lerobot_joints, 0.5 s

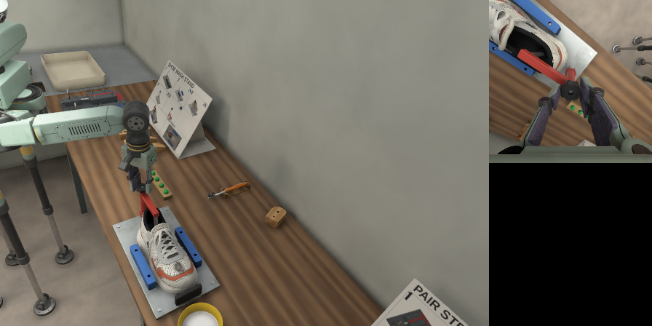R joints 81 114 -82 85 -67 99 122, 665 -306 182, 0 0 -100, -91 42 0, 33. Torso joints 605. Base. Camera 826 -1104 916, 14 78 -61, 99 -8 13
{"j1.pos": 81.3, "j2.pos": 114.1, "j3.pos": -81.9, "j4.pos": 84.9, "j5.pos": -66.7, "j6.pos": 99.3, "j7.pos": 122.0, "grip.pos": 28, "t1.pos": 604.8, "forward.pos": 0.0, "left.pos": 0.0, "turn_left.pos": 0.0}

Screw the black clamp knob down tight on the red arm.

{"j1.pos": 81.6, "j2.pos": 114.9, "j3.pos": -82.7, "j4.pos": 85.3, "j5.pos": -65.8, "j6.pos": 98.7, "j7.pos": 157.2, "grip.pos": 18, "t1.pos": 605.3, "forward.pos": 0.2, "left.pos": -0.1, "turn_left.pos": 0.0}
